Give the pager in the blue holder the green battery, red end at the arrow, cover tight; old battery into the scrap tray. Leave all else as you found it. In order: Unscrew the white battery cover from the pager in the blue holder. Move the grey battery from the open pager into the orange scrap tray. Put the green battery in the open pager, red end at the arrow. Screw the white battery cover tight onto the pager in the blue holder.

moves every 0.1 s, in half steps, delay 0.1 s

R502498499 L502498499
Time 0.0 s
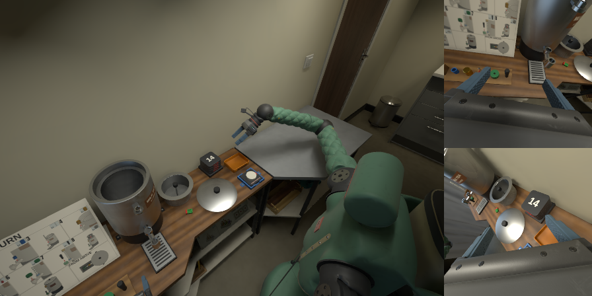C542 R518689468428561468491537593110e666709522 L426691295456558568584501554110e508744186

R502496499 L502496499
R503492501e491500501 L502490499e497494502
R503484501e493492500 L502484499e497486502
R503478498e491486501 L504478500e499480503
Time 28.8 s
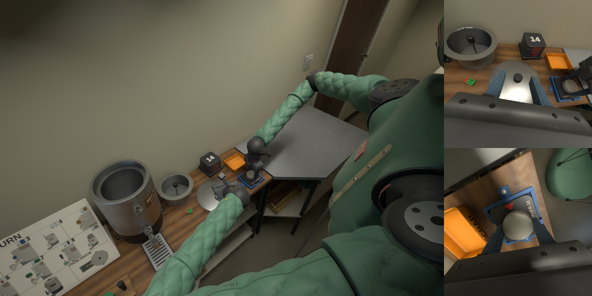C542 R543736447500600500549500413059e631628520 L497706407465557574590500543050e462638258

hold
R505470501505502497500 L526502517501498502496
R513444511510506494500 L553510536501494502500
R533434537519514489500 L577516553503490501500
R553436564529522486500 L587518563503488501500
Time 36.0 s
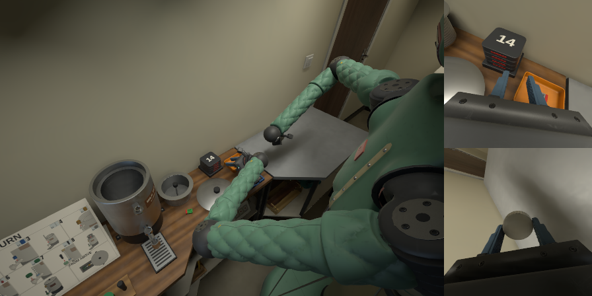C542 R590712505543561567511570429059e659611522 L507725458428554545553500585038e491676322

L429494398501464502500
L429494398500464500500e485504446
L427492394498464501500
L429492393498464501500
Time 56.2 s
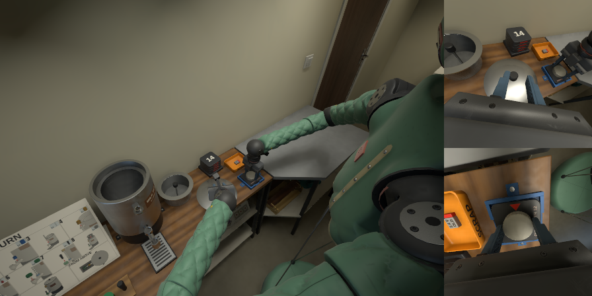C542 R543739448500600500568500427068e658670497 L497707406488557581599500514034e468644245

hold
hold
R501496497500472500500
R501496497501440502500
R502496499501414502500
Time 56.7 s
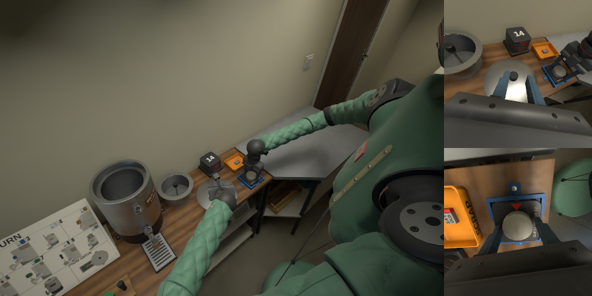C542 R543739448499600500583500444068e657667499 L497707406488557581599500514034e468644245

R502498499502400499500
R502496499502392499500e469464527
R501496497500390500500
R501496497500388500500
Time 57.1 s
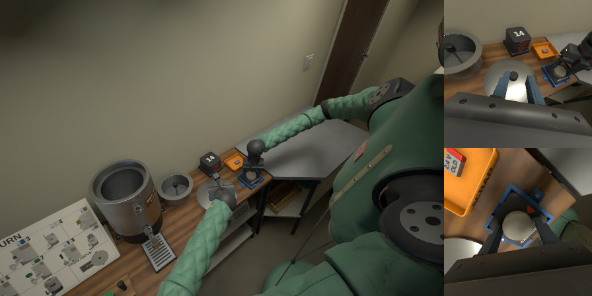C542 R543739448500600500598500519068e653659505 L497707406488557581599500514034e468644245

R501498497500390500500
R501496497500388500500
R502496499500388500500
R501496497500392500500e473472518
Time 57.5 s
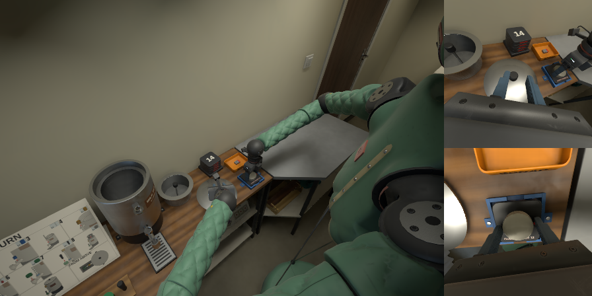C542 R543739448500600500552500586068e649653509 L497707406488557581599500514034e468644245

R501496497500390500500
R501496497500390500500
R502498499499390498500
R501498497499390498500
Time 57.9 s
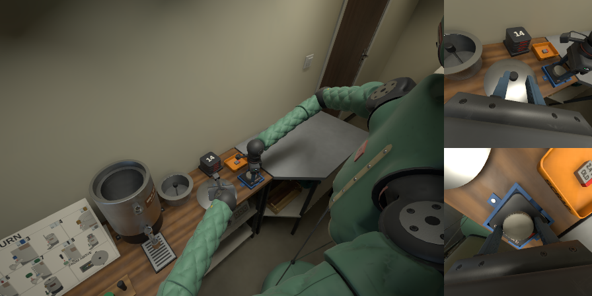C542 R543739448500600500471500596068e645647512 L497707406488557581599500514034e468644245

R501496497500392500500
R502496499500392500500
R502496499500388500500e472476512
R501498497500390500500
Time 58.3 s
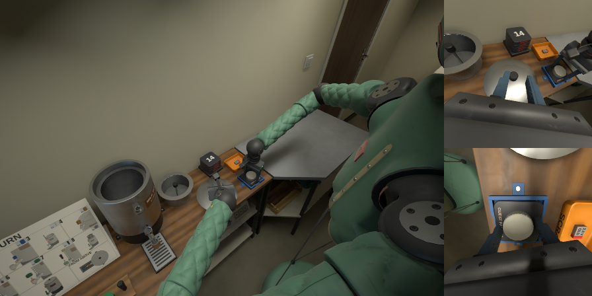C542 R543739448500600500410500543068e641642515 L497707406488557581599500514034e468644245

R501496497500394500500
R501496497500416500500
R501496497500438500480
R501498497500468500500
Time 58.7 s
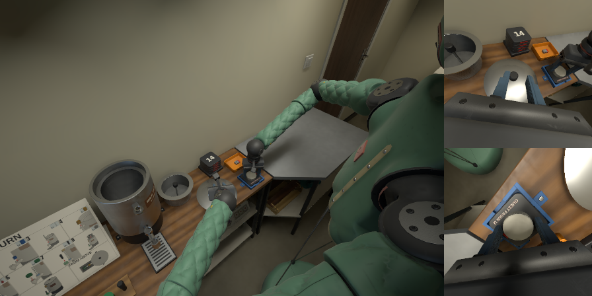C542 R543739448500600500402500480068e639639516 L497707406488557581599500514034e468644245

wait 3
R501496497500500500500
hold
hold
R501498497500528500500
